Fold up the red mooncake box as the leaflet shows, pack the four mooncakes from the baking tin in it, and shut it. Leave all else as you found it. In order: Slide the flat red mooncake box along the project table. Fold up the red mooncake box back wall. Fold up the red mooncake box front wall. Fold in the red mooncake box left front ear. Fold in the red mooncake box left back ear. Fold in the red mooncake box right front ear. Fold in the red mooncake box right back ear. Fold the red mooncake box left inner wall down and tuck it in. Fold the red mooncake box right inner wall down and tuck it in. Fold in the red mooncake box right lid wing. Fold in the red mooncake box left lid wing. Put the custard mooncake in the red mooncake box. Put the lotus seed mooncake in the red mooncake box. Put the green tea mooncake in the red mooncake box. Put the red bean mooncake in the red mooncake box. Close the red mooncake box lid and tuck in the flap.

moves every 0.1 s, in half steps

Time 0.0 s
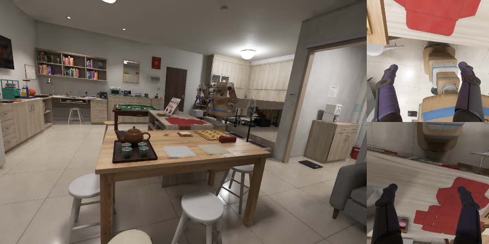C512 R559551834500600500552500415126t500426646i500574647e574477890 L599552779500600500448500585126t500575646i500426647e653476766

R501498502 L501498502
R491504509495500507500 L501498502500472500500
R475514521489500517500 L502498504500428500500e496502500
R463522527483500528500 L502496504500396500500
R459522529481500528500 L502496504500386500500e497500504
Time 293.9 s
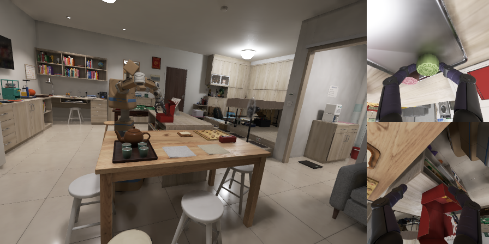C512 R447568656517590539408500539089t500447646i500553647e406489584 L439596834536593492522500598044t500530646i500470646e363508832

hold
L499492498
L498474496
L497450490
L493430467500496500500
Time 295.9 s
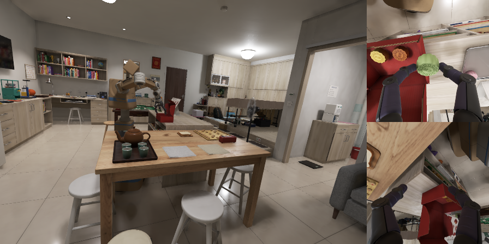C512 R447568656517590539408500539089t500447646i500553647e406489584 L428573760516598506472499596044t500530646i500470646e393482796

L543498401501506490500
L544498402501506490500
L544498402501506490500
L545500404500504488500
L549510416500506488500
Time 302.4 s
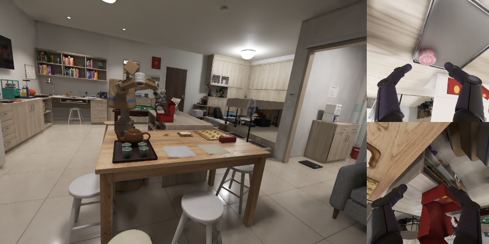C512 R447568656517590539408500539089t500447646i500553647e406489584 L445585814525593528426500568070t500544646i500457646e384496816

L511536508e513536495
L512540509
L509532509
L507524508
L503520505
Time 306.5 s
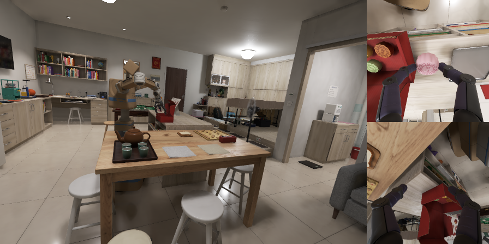C512 R447568656517590539408500539089t500447646i500553647e406489584 L426574772517598507466499594044t500530646i500469646e387485808

L517494395498516496500
L537498397501510490500e549496411
L544500398502510487500e545498404
L548506405503510485500e539506405
L553514418503508485500
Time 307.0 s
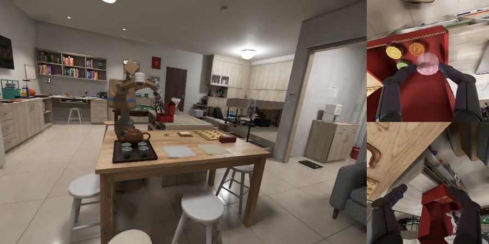C512 R447568656517590539408500539089t500447646i500553647e406489584 L436575744526596507477499597044t500530646i500469646e398484786

L557534459503506485500
L559552499501506486500
L552560524501506486500
L544558526500504488500
L525546516501502493500
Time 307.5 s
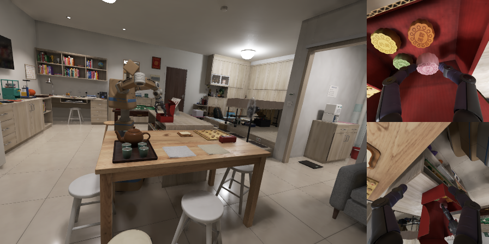C512 R447568656517590539408500539089t500447646i500553647e406489584 L451588743536593507481500598044t500530646i500469646e403495779

L509536509
L497528504
L496528505t500497499i500506499
L497516504t500499500i500502500
Lt500501500i500499500
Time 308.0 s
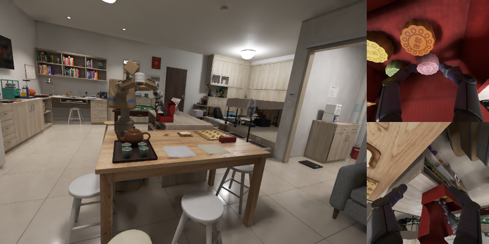C512 R447568656517590539408500539089t500447646i500553647e406489584 L451595743537593507482500598045t500531646i500469646e404501779

Lt500503500i500497500
Lt500505500i500495500
Lt500508500i500492500
Li500494500
hold
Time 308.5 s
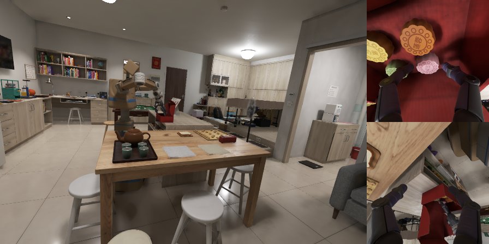C512 R447568656517590539408500539089t500447646i500553647e406489584 L451595743537593507482500598061t500539646i500462646e404501779

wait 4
L497498504
hold
hold
L496498502
hold
hold
L496472502
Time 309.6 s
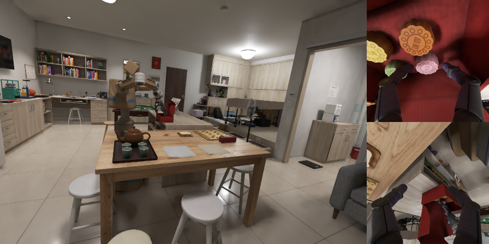C512 R447568656517590539408500539089t500447646i500553647e406489584 L451595744537593507482500598062t500539646i500461646e404501779

L493446499
L471428489497500504500
L449424478499498510500t500501500i500499500
L439424472500502512500
L439426468501510511500t500502500i500497500e484440484
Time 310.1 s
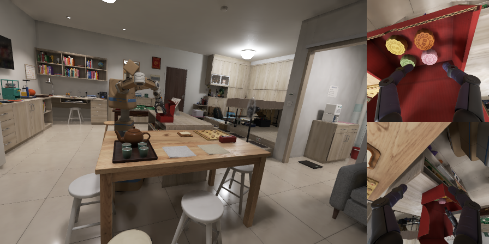C512 R447568656517590539408500539089t500447646i500553647e406489584 L442578740532594506482500598063t500540646i500461646e401489780

L450438468503520510500t500502500e485448481
L459450468507530508500t500503500i500496500e487458480
L469462469507534505500e489468481
L473464472506534503500t500504500i500497500e487466480
L473464472506536503500e486466483
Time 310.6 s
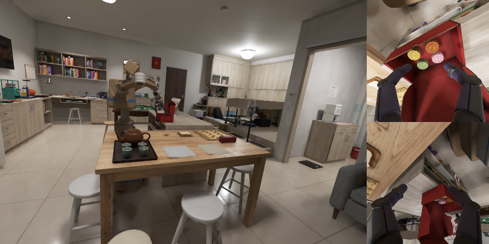C512 R447568656517590539408500539089t500447646i500553647e406489584 L433566731529596503507494600071t500544646i500457646e397477775

L473464472506536503500t500504500i500497500
L475464471506536503500
L475464471506534503500t500503500i500496500
L475464471506534503500
L473464472506536503500t500503500i500496500
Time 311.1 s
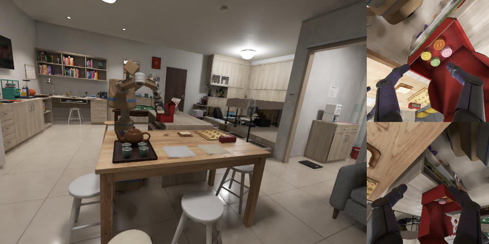C512 R447568656517590539408500539089t500447646i500553647e406489584 L427558724527596501536489593078t500548646i500453646e394470771

L474464473506534503500
L475466475505532504500t500502500
L484478484504520503500
L493490495501508502500
hold
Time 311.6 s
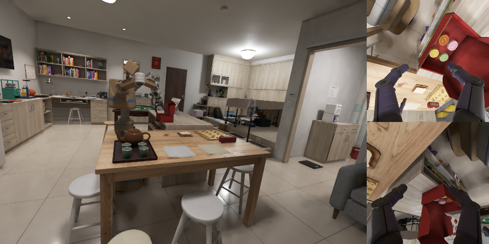C512 R447568656517590539408500539089t500447646i500553647e406489584 L422551718524597499558486580084t500551646i500450646e391466768

hold
B500500501
B503498510
B509495527
B514491544
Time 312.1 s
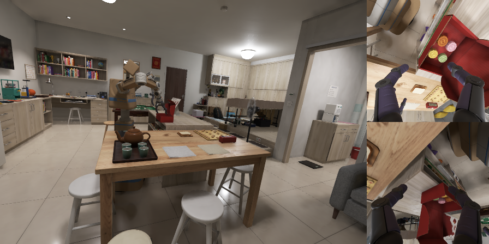C512 R449567659516590540407501536089t500447646i500553647e412489586 L422551720524597499555487582084t500551646i500450646e390466770

B518489556
B519489560
B518489557
B513492542
B508495525
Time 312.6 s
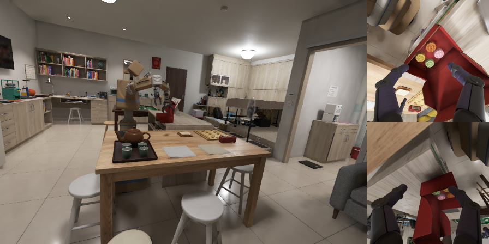C512 R464568677508590542402500519089t500447646i500553647e441489599 L426551732523597504539487591084t500551646i500450646e384466775

hold
L496498500
hold
hold
hold
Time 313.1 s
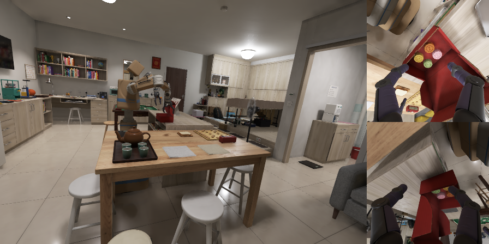C512 R465568680507590542401500516089t500447646i500553647e443489600 L426551734524597504537487592084t500551646i500450646e384466775

Rt500497500i500503500
Rt500484498i500516498
Rt500468492i500533492
Rt500459484i500540486
Rt500467482i500535483
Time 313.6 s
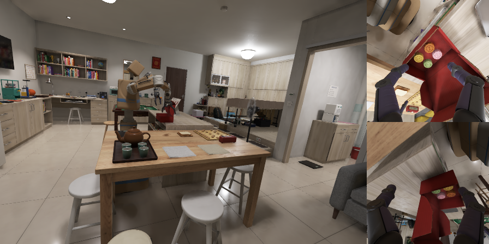C512 R465568680507590542401500516126t500417639i500581641e443489600 L426551734523597504537487592084t500551646i500450646e384466775

hold
hold
hold
hold
L501478497504516500500
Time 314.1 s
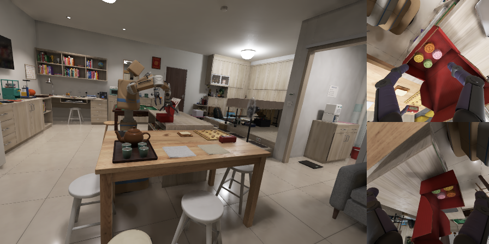C512 R465568680507590542401500516126t500398626i500602629e443489600 L426551734523597504537487592084t500551646i500450646e384466775

L508460493509532500500
L511452491512538500500
R496498502502498499500 L510452492512538500500
R496508509510488501500 L511452494512540500500
R497518515517478502500 L511454494512538500500
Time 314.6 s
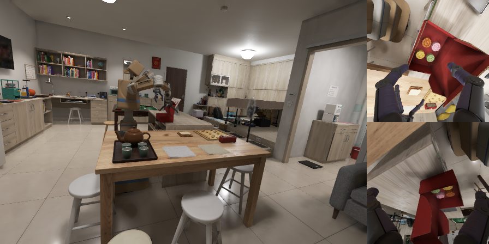C512 R465568681505589545401500512126t500398626i500602629e443490599 L429540732525597506564479574084t500551646i500450646e380460770

R498524517520474503500 L515454494511538499500
R497526520522472502500 L523456496511538499500
R495524521523474504500 L544476510508534498500
R495524521523474504500 L567494522503532496500
R497524520523474501500 L586514535498526496500
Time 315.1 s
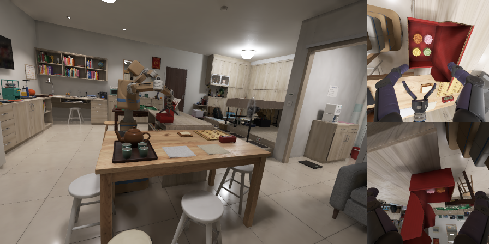C512 R465575685492580559401497490126t500398626i500602629e445500598 L437532732527596506582474550084t500551646i500450646e379458766

R498526522523472501500 L597524543497520495500
R496528523523472504500 L599530543495516496500
R493532529523474504500 L594530542494514494500
R484544545517482502500 L558518527497510495500
R478550555512488500500
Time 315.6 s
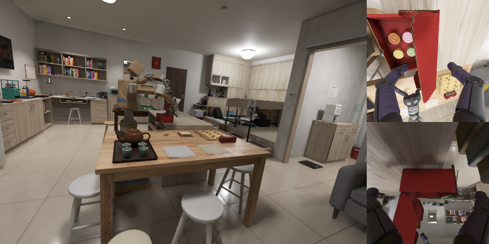C512 R463584694473566570406499465126t500398626i500602629e448510604 L463540742529596497589474536084t500551646i500450646e388469764

R481534540
R490510515
hold
hold
hold
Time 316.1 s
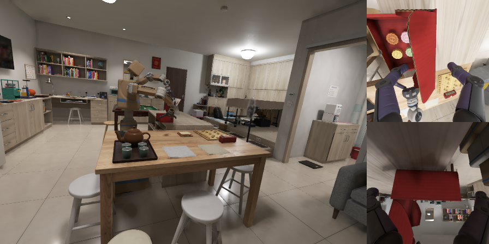C512 R461589699471564571407500463126t500398626i500602629e449514608 L463539742530595497589473536084t500551646i500450646e388469764

hold
R497496504 L495500503
L495500503
R497496504
hold
hold
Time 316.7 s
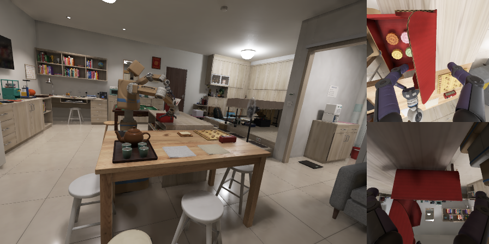C512 R461589699471564571407500463126t500398626i500602629e449514609 L463540742530595497589473536084t500551646i500450646e388469764

hold
R492506511
R487516523500498500500 L495500503
R486522528 L494512501
R486522528 L491526500
R488520527 L490534499500498500500
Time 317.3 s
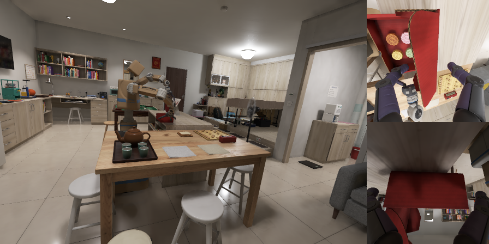C512 R459594704470564571408500462126t500398626i500602629e450518613 L463543742530595497589473536084t500551646i500450646e389470766

R487518526i500499500 L490534499e507512508
R491510516t500504503i500494505 L490534499
Ri500497502 L490532499
Rt500504503i500494505 L491520500
L494506501
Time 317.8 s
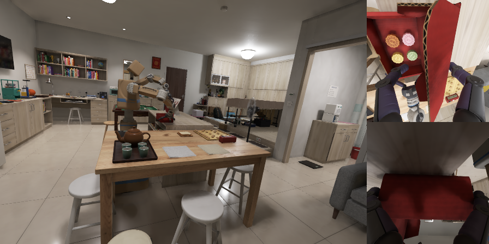C512 R458596708470564571408500462126t500401629i500599631e451520616 L461551741530595497589473537084t500551646i500450646e390473768

Rt500503502i500492505 L496498502
Rt500503502i500494504
Ri500496502
Rt500503503
hold
Rt500503502i500497502
Rt500504503i500496503
Ri500495503
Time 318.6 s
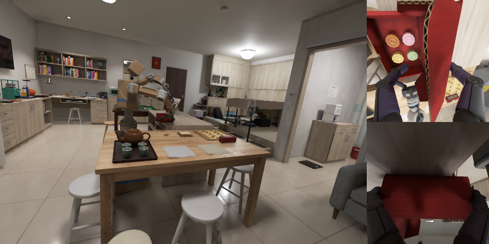C512 R458596708471564571407500462126t500405631i500594634e451520616 L461551742530595497589473537084t500551646i500450646e390473768

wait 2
Rt500503502i500496502
hold
Rt500504503
Rt500505504i500495503
L493498499
L479498491498500501500
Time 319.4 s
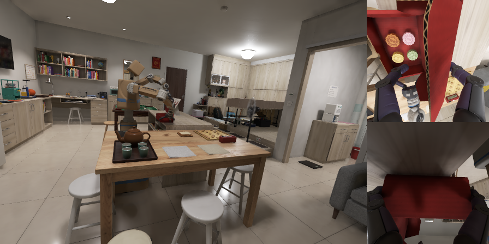C512 R458596708471564571408500462126t500407633i500591635e451520616 L461551741530595497589473537084t500551646i500450646e390473768

Ri500495503 L464496481495500503500
L457496476492502507500
L456496474490502508500
L458496473489502509500
L459496470489500509500
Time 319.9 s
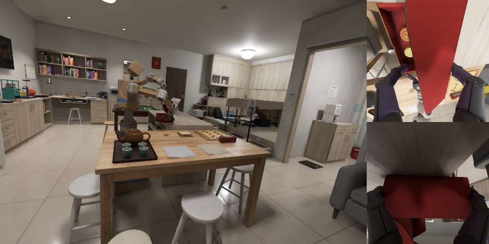C512 R458596708471564571408500462126t500407634i500590636e451520616 L452551735526596491590480537085t500552646i500450646e388471773

L460500469488502511500
Ri500494503 L462504468486502512500
L462510468484502513500t500498500
L465514469484500516500
L467518470485500518500t500496500
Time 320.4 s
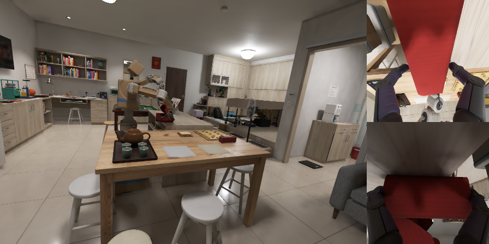C512 R458596708471564571408500462126t500408634i500589636e451520616 L442553727515597479592494539086t500553646i500450646e389473776

L476520472485500518500
L486522478484502525500t500496501
L497524486485502531500
L511528494487500526500t500497501
L517532502490498515500
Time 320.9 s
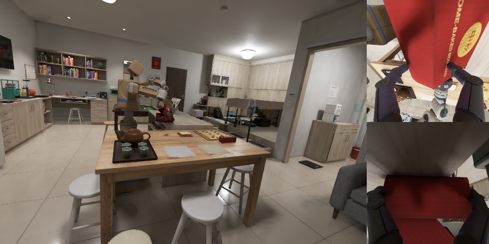C512 R458596708471564571408500462126t500408634i500589636e451520616 L441560721493594466590521538083t500549646i500450646e394482773

L516536507497500499500
Ri500494504 L508536507506500483500
L507534508512500475500t500501500
L508534507512500475500
L514532508509500479500i500503501
